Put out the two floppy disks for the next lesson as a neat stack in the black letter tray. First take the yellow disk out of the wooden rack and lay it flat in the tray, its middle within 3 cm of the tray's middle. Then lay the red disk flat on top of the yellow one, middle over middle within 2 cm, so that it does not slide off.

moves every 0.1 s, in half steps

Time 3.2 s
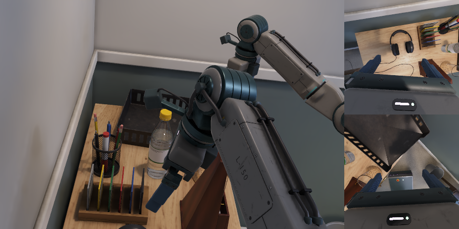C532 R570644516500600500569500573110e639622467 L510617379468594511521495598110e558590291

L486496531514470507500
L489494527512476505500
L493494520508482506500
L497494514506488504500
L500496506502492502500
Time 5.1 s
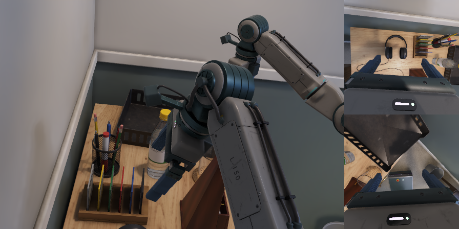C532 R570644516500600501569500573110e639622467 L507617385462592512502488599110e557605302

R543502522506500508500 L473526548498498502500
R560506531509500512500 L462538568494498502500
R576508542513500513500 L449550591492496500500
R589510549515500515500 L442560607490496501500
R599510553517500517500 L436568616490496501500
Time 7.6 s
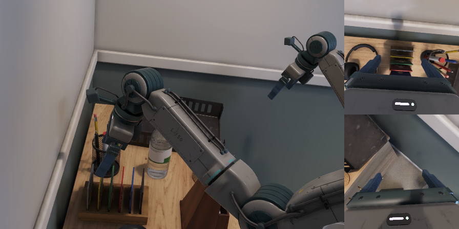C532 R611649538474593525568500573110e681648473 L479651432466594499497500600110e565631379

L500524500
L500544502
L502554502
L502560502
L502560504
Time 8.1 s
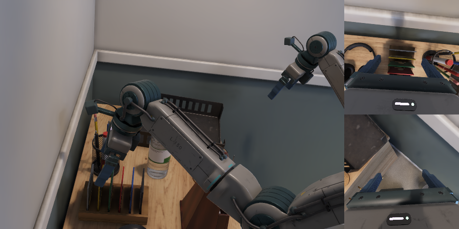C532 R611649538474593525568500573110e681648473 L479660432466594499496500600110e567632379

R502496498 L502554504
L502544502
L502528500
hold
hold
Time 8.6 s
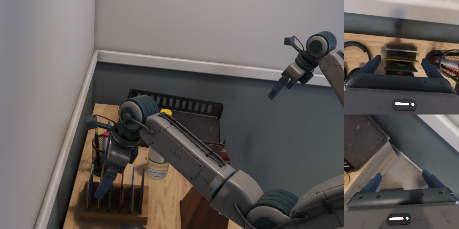C532 R611648538474593525568500573110e681648473 L479669432466594499496500600110e568634379

R502498500 L502496500500500502475
hold
hold
L502496500500500500500
hold
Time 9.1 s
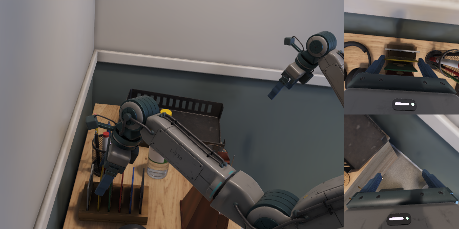C532 R611648538474593525568500573110e681648473 L479669432466594499496500600089e569634379

hold
L502498498500500500495
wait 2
L502480500
L502460500
L502422500500502500500
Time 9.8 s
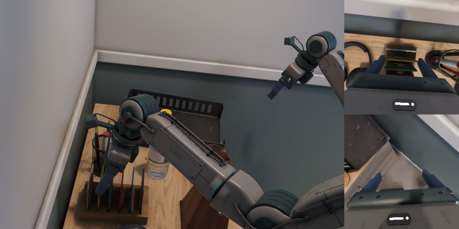C532 R611648538474593525568500573110e681648473 L479668432466594499496500600089e568634379

L504392500
L504362502498504500500
L506348508496512502500
L513354525488534507500
L525376545481560511500
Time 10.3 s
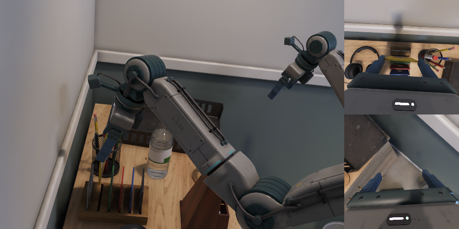C532 R611648538474593525568500573110e681648473 L479641434464593500504502600089e563628382

L534404562473578514500
L538424574471584514500
L541442584469586514500
L543456590469586512500
L545474596468588510500
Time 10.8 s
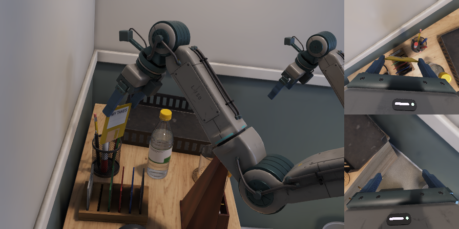C532 R611649538474593525568500573110e680648473 L485626447457590504553521582089e567625396

L548484601468588510500
L548494605468588508500
L550500607466586510500
L550502609466586510500
L552504609466586510500
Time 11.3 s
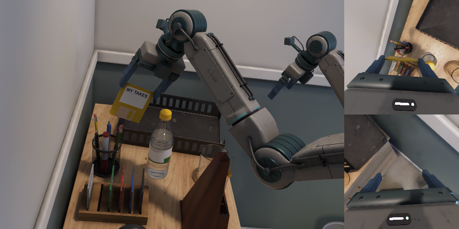C532 R611649538474593525568500573110e680648473 L496624471456589511589541522089e576622411

L552504609468586510500
L552504609469586512500
L552504609469588514500
L552504607469588514500
L552506605469588514500
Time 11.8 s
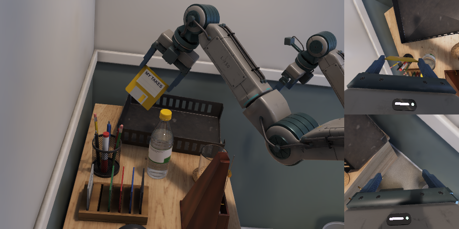C532 R612649538474593525568500573110e681648473 L506626495458589517578545456089e584615424

L550514599471586516500
L549524591471586518500
L547538582471586518500
L546550570471586520500
L543564560471586520500
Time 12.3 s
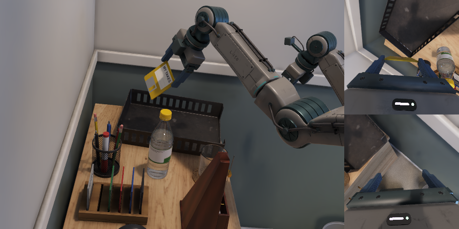C532 R612649538474593525568500573110e681648473 L516632514460589523530536412089e590610432

L543578548473586522500
L540590538473586524500
L538602526473586524500
L537612520473584526500
L533608514477580525500
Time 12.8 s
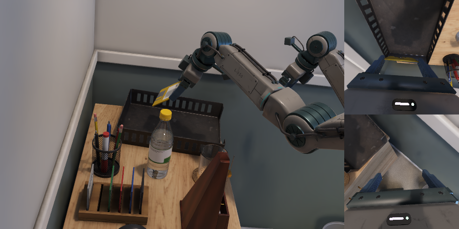C532 R612649538474593524568500573110e681648473 L524652523462588529466516407089e596614432

L531598510479572523500
L522574507485556519500
L518554505489540513500
L510528501
hold
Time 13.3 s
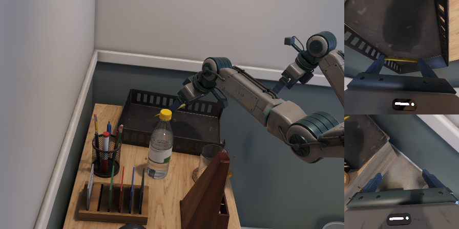C532 R612649538474593525568500573110e681648473 L529668525463587534432500426089e598618430

hold
L502498496500502500500
hold
hold
L500496498
hold
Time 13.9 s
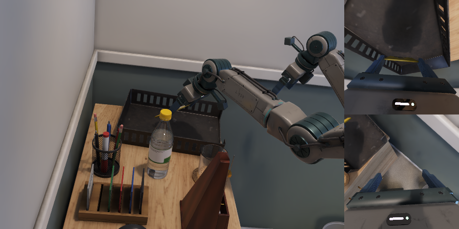C532 R612649538474593524568500573110e681648473 L529668525464587534431500428089e598618430

hold
L502512496500498500500
L504526494
L504542494
L506548492
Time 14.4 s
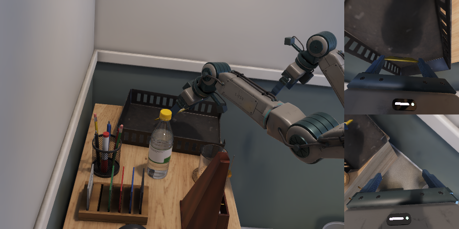C532 R612649538474593524568500573110e681648473 L529672525463587534432500427089e598618429

L507546490
L511540485
L515534485
L515534483500500500504
L513536487
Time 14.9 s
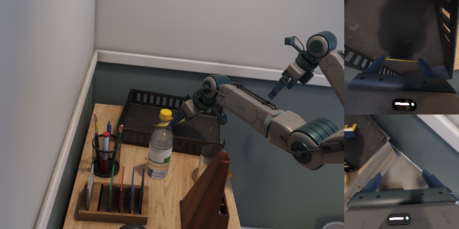C532 R612648538474593525568500573110e681648473 L531680523463586534432500427090e600621428

L511538487
L509536489
L508532492500500500520
L506520494
L504510496
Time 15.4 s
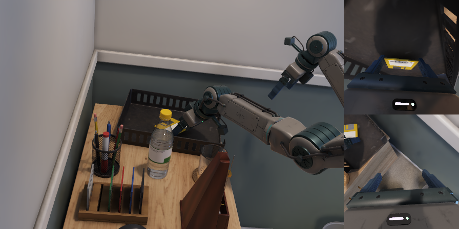C532 R612649538474593524568500573110e681648473 L533689521463586535432500427090e600623426

hold
hold
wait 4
L500496496
hold
L498496496
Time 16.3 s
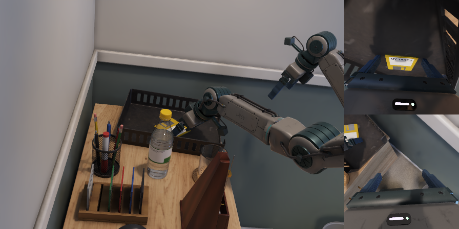C532 R612649538474593524568500573110e681648473 L533689521463586534432500427110e600623426

hold
L500496498
hold
hold
L502478498
L500456496
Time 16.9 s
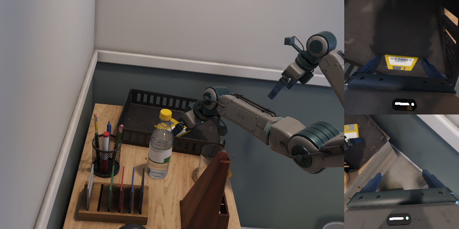C532 R612649538474593524568500573110e681648473 L533689521463587534432500427110e600623426

L496420492502490496500
L491392484505476490500
L479370475513454483500
L468360466519434477500
L460354458523418475500
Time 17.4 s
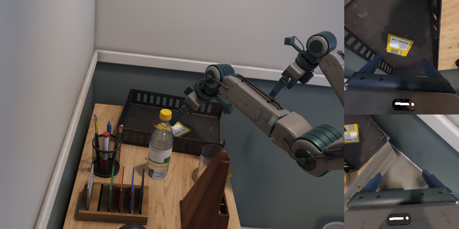C532 R612649538474593524568500573110e681648473 L530668518463587532449509414110e602624426

L457354454525412473500
L457358452527410472500
L459366450527410474500
L459376446527410476500
L458392438527410478500
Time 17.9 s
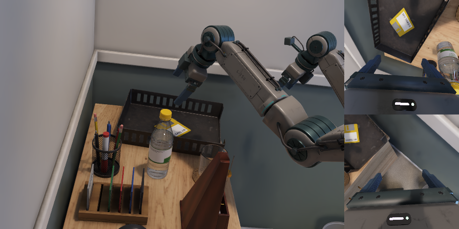C532 R612649538474593524568500573110e681648473 L522639509462589524513531406110e596619428

L460410432527410478500
L462426426529410480500
L463444420529410482500
L465460414531410486500
L465474408531410488500
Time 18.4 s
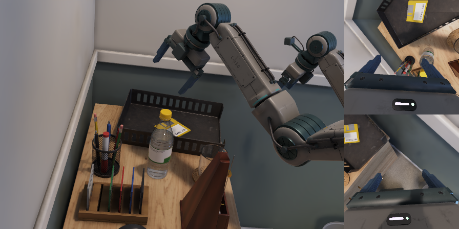C532 R612649538474593524568500573110e681648473 L513624494461590518570542442110e588618424

L467484404531410488500
L464488402532412490500
L466490402532412490500
L466490402534412492500
L467488404534410492500
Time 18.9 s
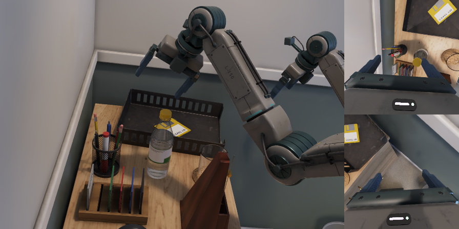C532 R612649538474593524568500573110e681648473 L506622474457590512590542507110e583624415

L467490404534410492500
L467492404534410494500
L467496404534412494500
L469506404534412494500
L469526404534412490500
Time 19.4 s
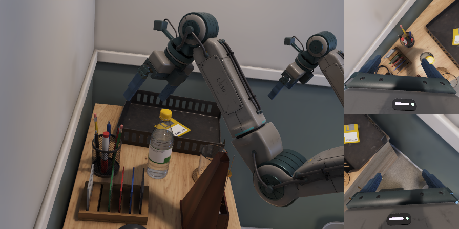C532 R612649538474593524568500573110e681648473 L499621454455589506566529569110e575628402

L471552407533410488500
L473588415529414482500
L478618425527420478500
L483634439521432477500
L489632455515446477500
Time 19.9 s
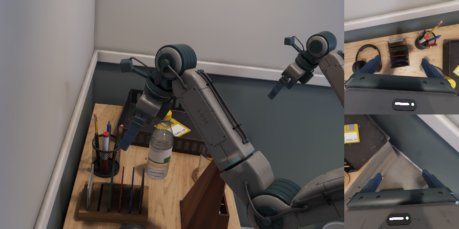C532 R611648538474593525568500573110e681648473 L493640437465594500516506599110e571634385

L494606470509462481500
L499576480507476488500
L501540490504486494500
hold
L502502498
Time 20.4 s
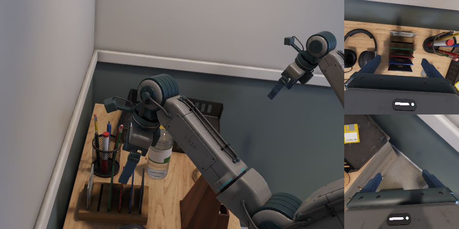C532 R611649538474593525568500573110e680648473 L492656433474596499497500600110e571636379

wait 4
L502496500
hold
hold
L504510502
L504526500502502498500
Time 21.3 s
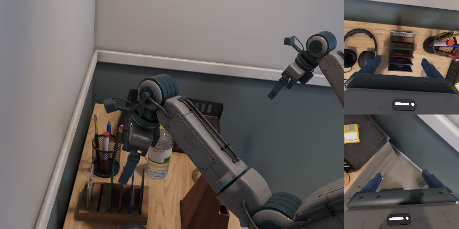C532 R611648538474593525568500573110e681648473 L492656433474597499497500600110e571636379

L504544500
L502554500
L504554500
L504546500
L504528500
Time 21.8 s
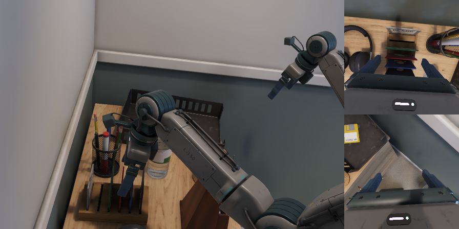C532 R611648538474593525568500573110e681648473 L492667433475597500498500600110e573638378

hold
hold
L502496500500500502475
hold
hold
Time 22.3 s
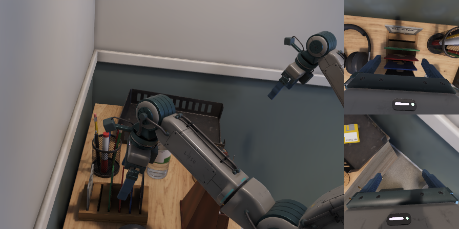C532 R611648538474593525568500573110e681648473 L492669433474597500498500600110e574639377

L502496498500500500500
hold
hold
hold
L502498500500500500495
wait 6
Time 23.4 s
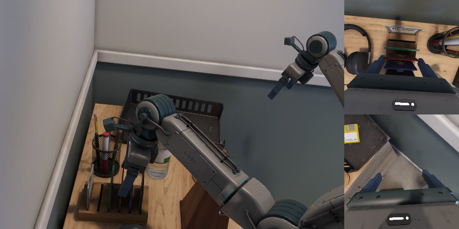C532 R611648538474593525568500573110e680648473 L492669433474597500498500600089e574639377

L502482500
L502460500
L502424500
L502392498
L502360502498502502500
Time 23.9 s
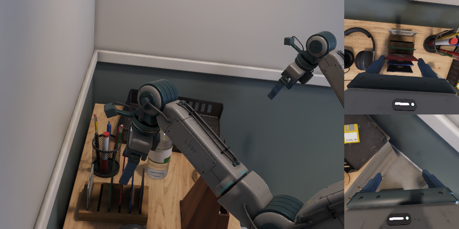C532 R611649538474593525568500573110e680648473 L492657433474597500498500600089e572637378

L500344508496510506500
L497346526491532517500
L497360546483556525500
L500380564478574529500
L504398574474582530500
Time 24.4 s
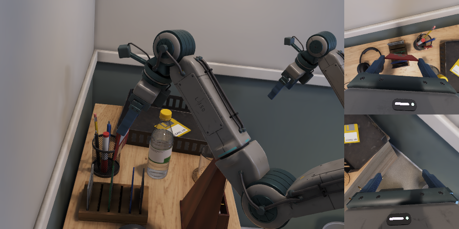C532 R611649538474593525568500573110e680648473 L492628441462592501529511595089e568629389

L510420580471586526500
L517440583469586522500
L523460585467586516500
L527474587465586512500
L531488586465586510500
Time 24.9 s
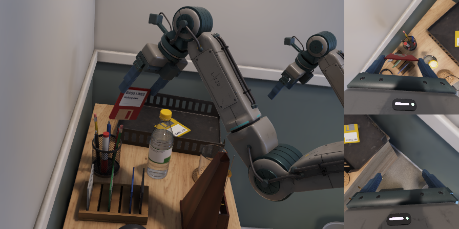C532 R611648538474593525568500573110e680648473 L495618459453588508575535555089e573625404

L533496588464588508500
L535504586464586508500
L535504588464588508500
L535504588464586508500
L535504588466588508500
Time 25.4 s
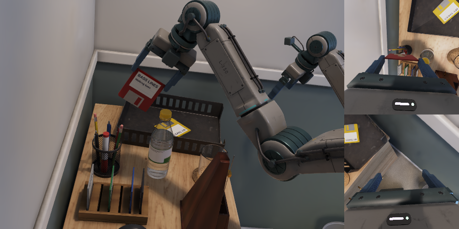C532 R612649538474593525568500573110e681648473 L502619478455588514588546490089e579621415

L535504586466586510500
L535506586466588510500
L537510586467588512500
L537514584469588512500
L539526582469588514500
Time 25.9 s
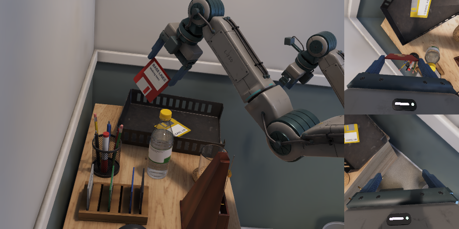C532 R612649538474593525568500573110e681648473 L509621496460590520558541430089e584615425

L538536578471586516500
L540552574471586518500
L542568570473588520500
L544586566473588522500
L545602562475588523500
